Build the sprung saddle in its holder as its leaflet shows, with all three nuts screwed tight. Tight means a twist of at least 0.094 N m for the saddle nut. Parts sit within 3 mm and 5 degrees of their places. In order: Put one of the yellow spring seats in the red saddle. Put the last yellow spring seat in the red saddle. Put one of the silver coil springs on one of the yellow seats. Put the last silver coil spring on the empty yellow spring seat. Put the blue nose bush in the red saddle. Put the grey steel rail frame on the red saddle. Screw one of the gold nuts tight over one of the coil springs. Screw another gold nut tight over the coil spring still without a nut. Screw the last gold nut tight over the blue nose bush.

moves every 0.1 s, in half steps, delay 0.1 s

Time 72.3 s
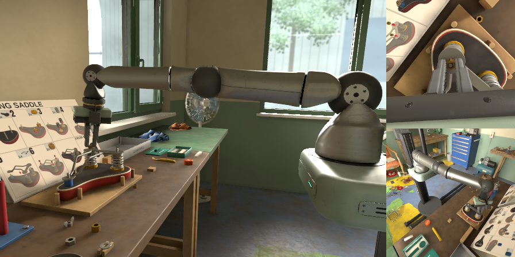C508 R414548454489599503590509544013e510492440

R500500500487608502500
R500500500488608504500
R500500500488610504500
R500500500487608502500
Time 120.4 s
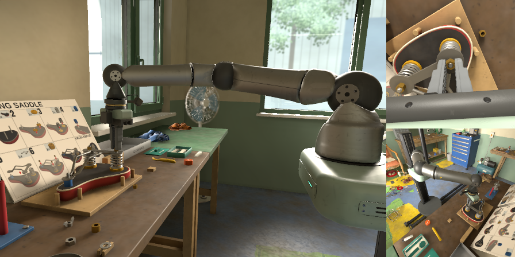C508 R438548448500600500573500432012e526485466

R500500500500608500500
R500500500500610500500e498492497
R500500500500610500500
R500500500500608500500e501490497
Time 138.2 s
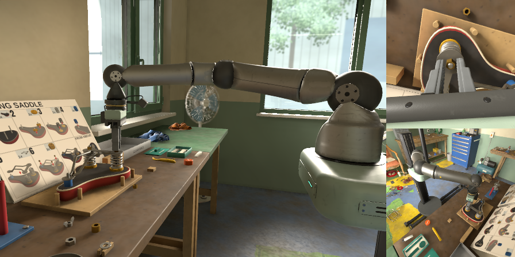C508 R438549448500600500522500402018e527484466

R500502500500392500500e498510501
R500500500500390500500
R500500500501390502500e499508503
R499500498501390502500
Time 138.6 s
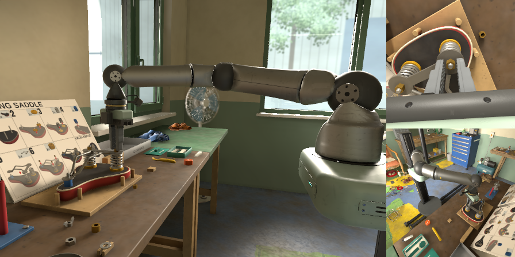C508 R438549448500600500587500450018e526486466

R500500500500392500500e501508502
R500500500500392500500
R500500500500390500500e498512501
R500500500500392500500
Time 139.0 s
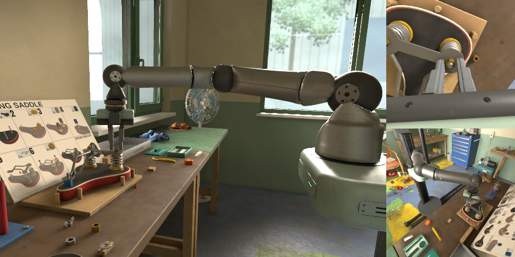C508 R438549448500600500595500530018e526487467

R500502500500396500500
R500500500500400500500e500502500
R500500500500410500500
R500502500500424500500e501508502
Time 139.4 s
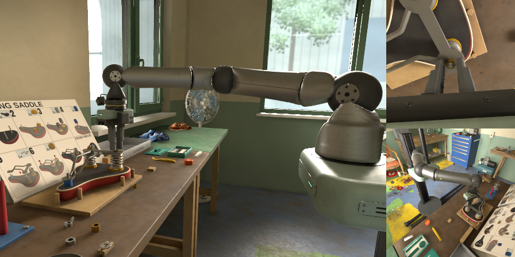C508 R438549448500600500547500588018e526488467

R500502500500456500500
R500502500500486500500
hold
R500500500500500500493
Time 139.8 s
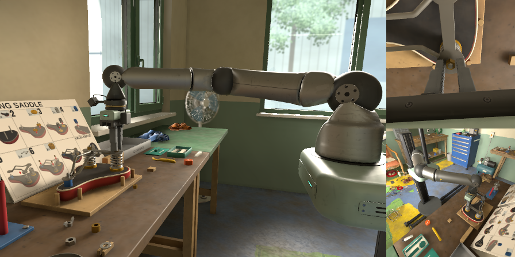C508 R438549448500600500521500598018e526490467

hold
hold
R500500500500500500496
hold
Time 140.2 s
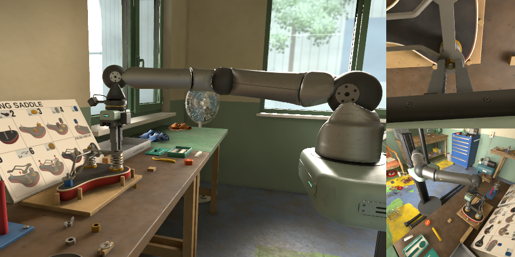C508 R438549448500600500521500598012e526490467

R500500500500500500496
R500500500500508500500
R500500500500546500500
R500500500500588500500e500498500
R500500500500606500500
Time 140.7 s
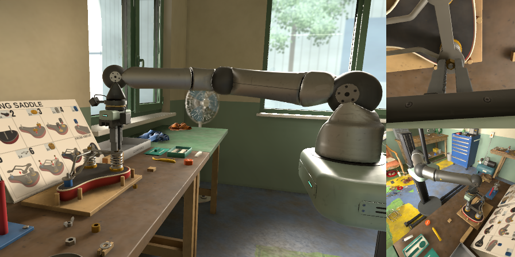C508 R438549448500600500535500594012e526489467

R500500500500608500500e500496500
R500500500500608500500
R500500500500608500500e500496500
R500500500500610500500
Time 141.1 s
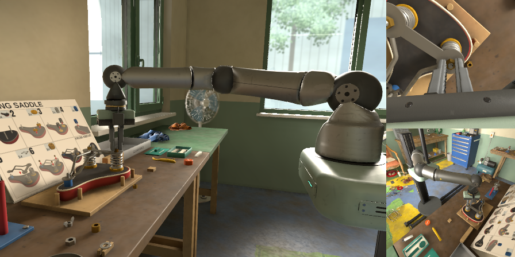C508 R438549448500600500592500539012e526488467

R500500500500610500500e499492498
R500500500500610500500e496496498
R500500500500610500500
R500500500500608500500e499494498
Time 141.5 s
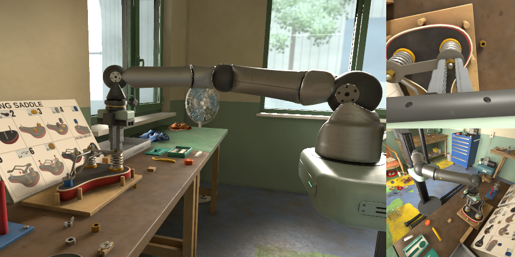C508 R438549448500600500590500457012e526487467

R500500500500608500500
R500500500500610500500e499494498
R500500500500610500500
R500500500499610498500e501494497
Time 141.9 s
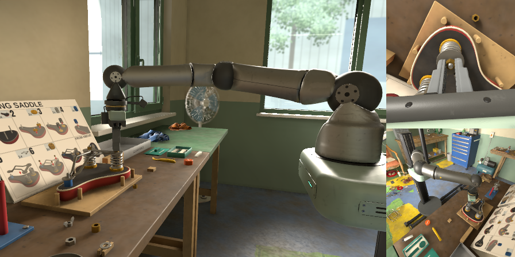C508 R438549448500600500530500405012e526485466

R500500500499610498500
R500500500500608500500e501490497
R500500500500608500500
R500500500500608500500e502492499
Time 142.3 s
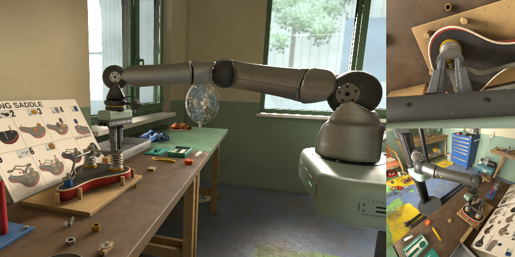C508 R438549448500600500450500414012e526483466

R500500500500606500500
R500500500500602500500e502494499
R500500500500596500500
R500500500500588500500
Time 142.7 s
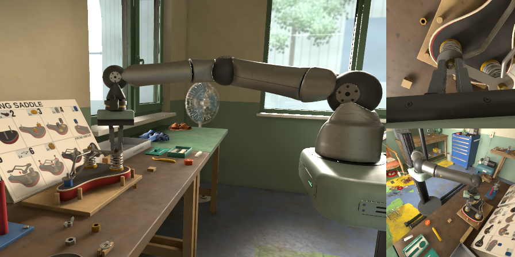C508 R438549448500600500403500475012e526481465

R500500500500578500500e501490497
R500500500500572500500
R500500500500568500500
R500500500500562500500e499496498
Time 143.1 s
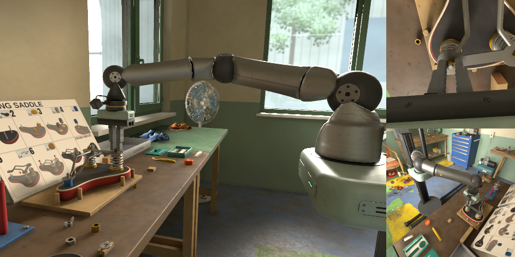C508 R438549448500600500406500535012e526479464

R500500500500554500500
R500500500500532500500
R500500500500512500500
hold
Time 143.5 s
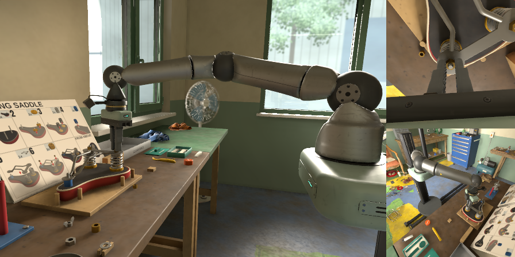C508 R438549448500600500425500566013e526478464

hold
R500500500500514500500
R500500500500528500500
R500500500500532500500
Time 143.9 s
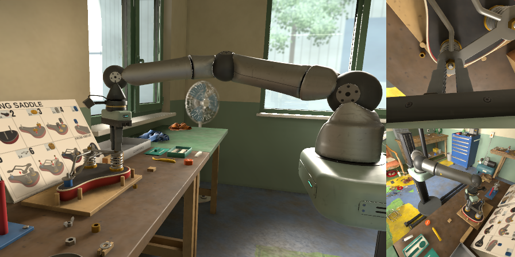C508 R438549448500600500428500570013e526477464

R500500500500528500500e497502499
R500500500500516500500
R500500500500506500504
hold
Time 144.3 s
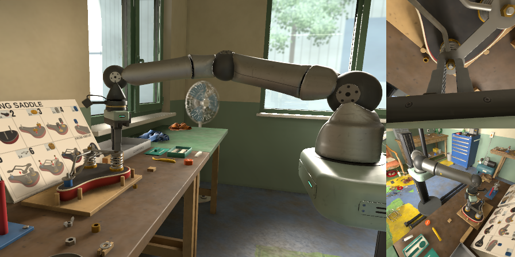C508 R438549448500600500442500582013e526477464

hold
hold
hold
R500500500500502500514
R500500500500502500505
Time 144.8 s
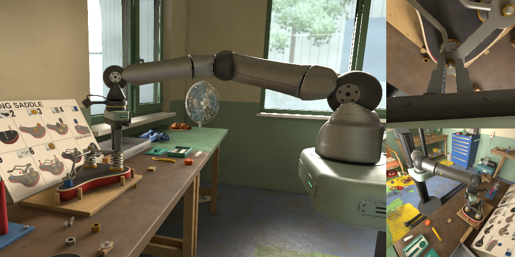C508 R438549448500600500443500582026e526477464

R500494500500500500493
R500484500500500500493
R500478500
R500480500
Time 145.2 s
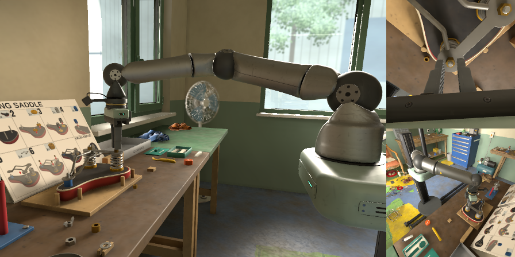C508 R438547448500600500443500582019e526476464

R499488498500474500500
R499494498500430500500e499510503
R500498500500402500500
R501500502500394500500e500514507
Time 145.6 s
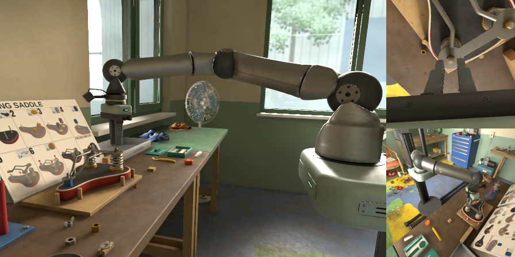C508 R438545448500600500419500558019e526476463

R500500500500394500500
R500502500500396500500e498514504
R514500493500416500500
R541500482500448500500
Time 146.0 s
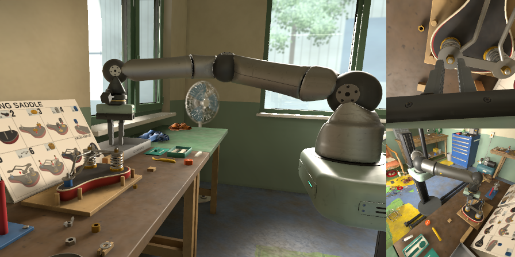C508 R438545448500600500401500484019e527478465

R560502471500468500500e539484539
R569506467500470500500e543488541
R560524471500466500500
R544548479500464500500
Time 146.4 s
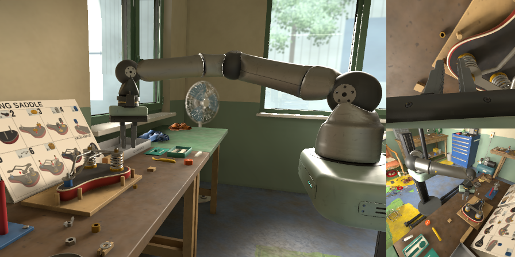C508 R451546442499600500410500457019e534475472

R524564486499466498500
R513570494499470498500e497540509
R505562497500474500500e495540506
R502550499500480500500e495534503
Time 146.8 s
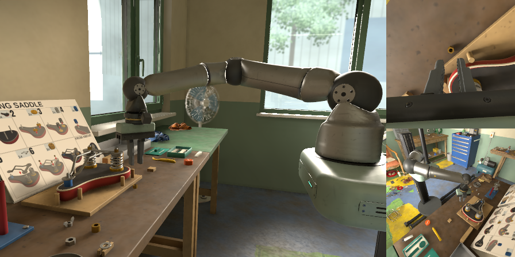C508 R456560439500600500423500436019e537480476

R502530499500488500500
hold
R500502500
hold
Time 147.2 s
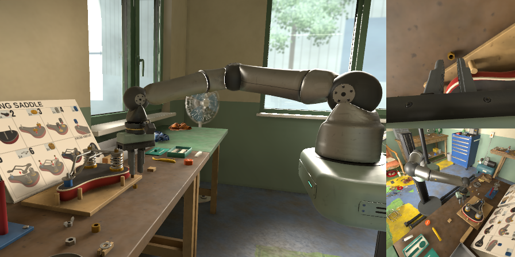C508 R456565439500600500428500430019e536485476

R500500500
R500512500
R500532500
R498542501
R498536501
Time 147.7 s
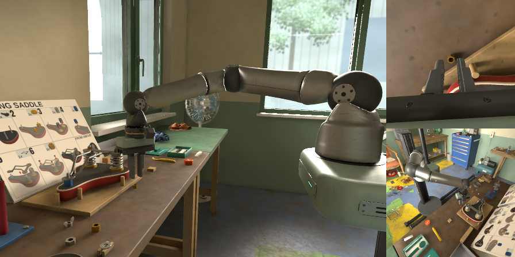C508 R456570439500600500428500431019e535487476

R500530500
R500526500
R500518500e497514499
Re501510502
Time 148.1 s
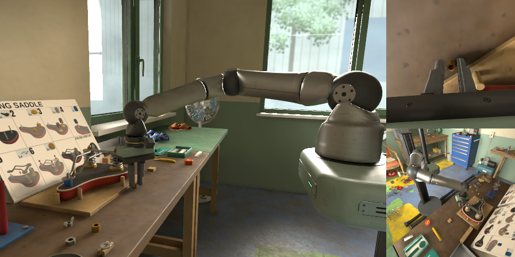C508 R456576439500600500428500431019e534490476

hold
hold
hold
R500500500500500500493
hold
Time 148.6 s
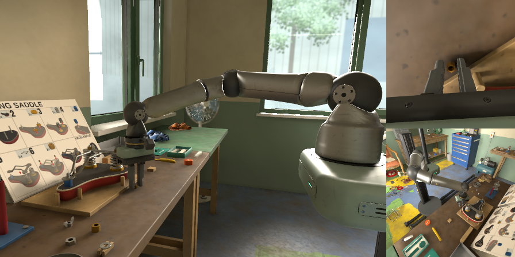C508 R456577439500600500428500431019e534491476

R500500500500500500496
hold
R496488498500498500496
R494464495500496500500
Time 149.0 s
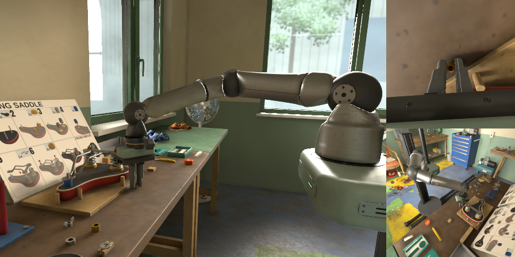C508 R456577439500600500428500431012e534491476

R484438487500492500500e493472490
R470420477500486500500e482468478
R461412471502480499500e475464467
R458410468500476500500e471464462
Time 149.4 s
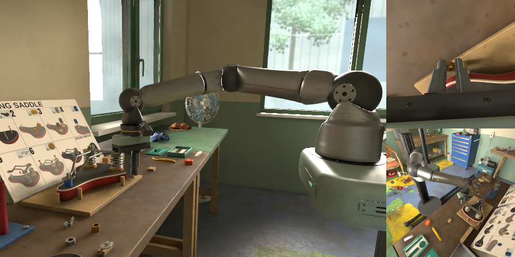C508 R452564437500600500433500426012e533486473

R453416464500476500500e465470453
R444428458500480500500e459482443
R433456449500480500500e446500428
R423488444500480500500e439518411
